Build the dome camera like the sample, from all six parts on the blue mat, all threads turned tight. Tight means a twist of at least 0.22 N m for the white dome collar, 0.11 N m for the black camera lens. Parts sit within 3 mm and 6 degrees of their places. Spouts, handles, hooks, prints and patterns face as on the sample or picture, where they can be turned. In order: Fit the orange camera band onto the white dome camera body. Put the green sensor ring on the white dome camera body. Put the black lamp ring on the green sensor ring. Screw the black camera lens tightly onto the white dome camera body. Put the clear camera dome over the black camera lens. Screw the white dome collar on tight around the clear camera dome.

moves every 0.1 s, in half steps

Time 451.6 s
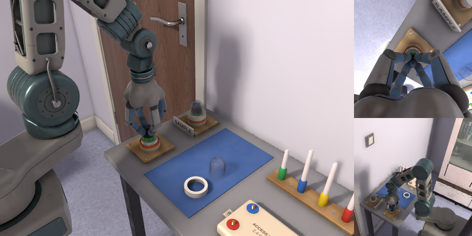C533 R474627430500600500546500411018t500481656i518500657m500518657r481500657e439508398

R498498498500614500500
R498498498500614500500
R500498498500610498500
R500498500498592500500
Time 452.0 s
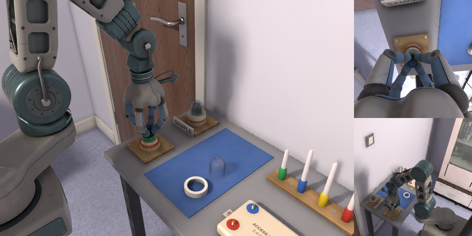C533 R474628430500600500468500405018t500481656i518500657m500518657r481500657e436508400

R500498500498570500500t500507497i488500494m500488494r513500494e482504516
R500498500500546500500t500502499i496500498m500496498r504500498
R500498500500526498500t500499500i501500500m500501500r499500500
R500498498500512500500t500497500i503500500m500503500r497500500
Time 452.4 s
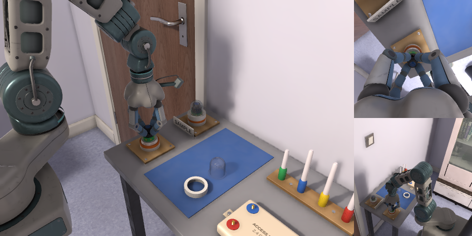C533 R474627429500600500441500419021t500479657i519500657m500520657r479500658e434509403

Rt500495500i505500500m500505500r495500500
R500500500t500493500i508500500m500508500r493500499
Rm500506500
R500500500500494500500t500498501i504500500r497500500
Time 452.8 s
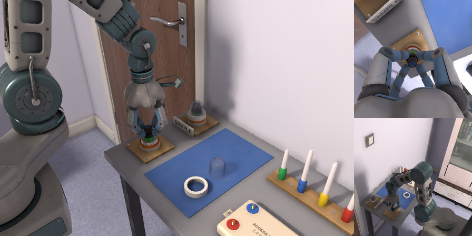C533 R474627429500600500441499420035t500473657i527500657m500527657r473500657e434509403

R500500500500466500500
R500500500500432500500
R500500500500406500500
R500500500500394500500e502498496
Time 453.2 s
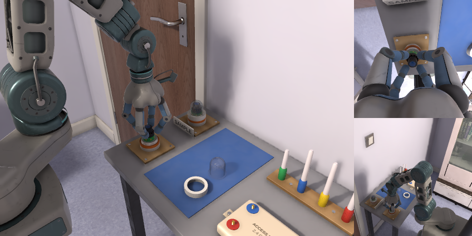C533 R474627429500600499489499401035t500473658i527500657m500527657r472500657e435508402

R500500500500388500500
R500500502500386500500t500499500
R500500500500386500500
R500500498500386502500
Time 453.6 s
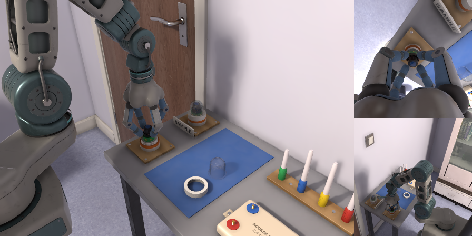C533 R474627429500600499566499425036t500472658i527500657m500527657r472500657e436508400

R500500500500386502500
R500500500500386502500
R500500500502386500500
R500498500502386500500
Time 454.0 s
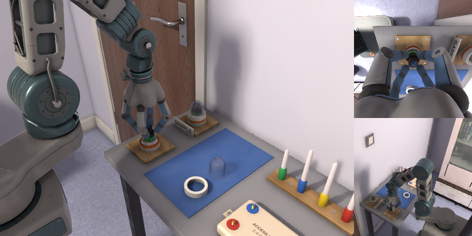C533 R474627430500600500600500498036t500472658i527500657m500527657r472500657e439508398

R500498500500386500500
R500500500498386500500
R500500498500386502500
R500500498500386502500
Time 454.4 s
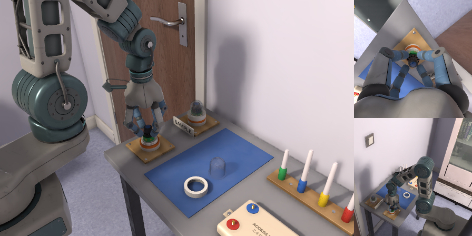C533 R474627429500600500568500573036t500472658i527500657m500527657r472500657e442508395

R500500500500388500500
R500500502500388500500
R500500500500386500500
R502500498500386500500
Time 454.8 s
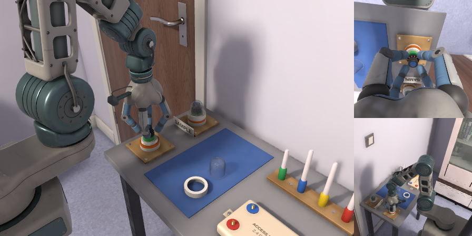C533 R474627429500600500492500600036t500472658i527500657m500527657r472500657e445508392

R500500500500386500500
R500500500500386500500
R500500500500386500500
R500500500500388500500t500505500i495500500m500496500r505500500
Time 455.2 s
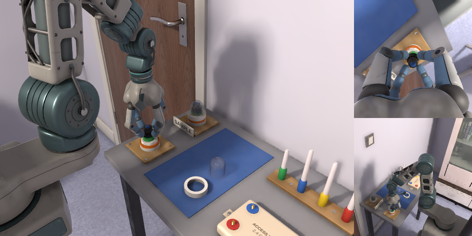C533 R474627429500600500421500561036t500472658i527500657m500527657r473500657e448508390

R500500500500398502500
R500500500500416502500t500506500m500496500r505500500
R500500500500448500500t500506500i495500500m500496500r505500500
Rt500506500i495500500m500496500r505500500
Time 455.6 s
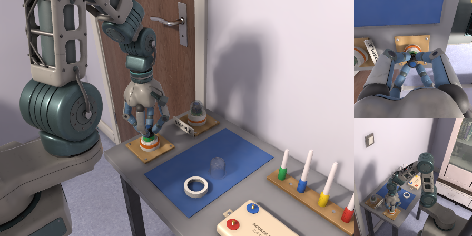C533 R474627429500600499401500514024t500480658i521500657m500522657r479500658e451508388

Rt500506500i495500500m500496500r505500500
R500500500500506500500t500500499i495500500m500496500r500500499
R500500500500524500500t500504498i497500499m500498499r504500498
R500500500500548500500t500508496i491500495m500492496r511500495
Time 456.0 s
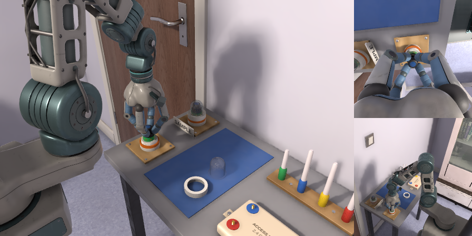C533 R474627429500600499403500526021t500481658i519500658m500520658r479500658e450508388

R500500500500576500500t500511496i488500494m500489494r514500494
R500500500500596500500t500511495i487500493m500487493r515500493
R500500500500606500500t500511495i486500493m500486493r516500493
R500500500500608500500t500512494i484500491m500484492r517500491
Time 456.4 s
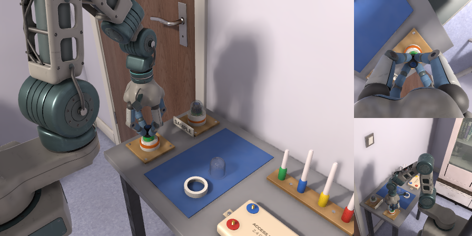C533 R474628429499600500442500582018t500482658i518500657m500519657r481500657e449508390

R500498500500608500500
R500498500500608500500
R500500500500610500500
R500500500500610500500
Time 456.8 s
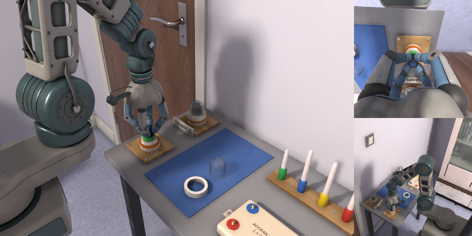C533 R474628429500600500518500598018t500482657i518500657m500519657r481500657e446508392

R500498500498608500500
R500498500498608500500
R502500500500608500500
R502500498500608498500
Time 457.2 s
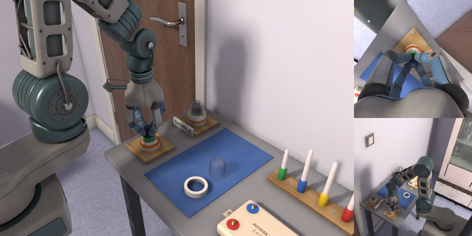C533 R474628430500600500583501557018t500482658i518500657m500519657r481500657e443508395

R502500498500610500500
R502500498500610500500
R502500498500608500500
R500500498498608500500
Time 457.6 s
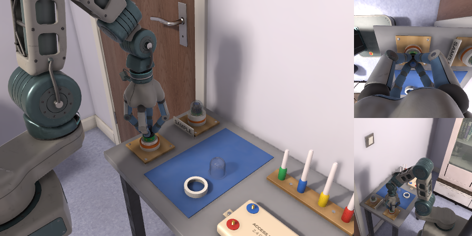C533 R474628430500600500598500481018t500482658i518500657m500519657r481500657e440508397

R500500498500610500500
R500500498500610500500
R500500498500608500500
R500498498498608500500
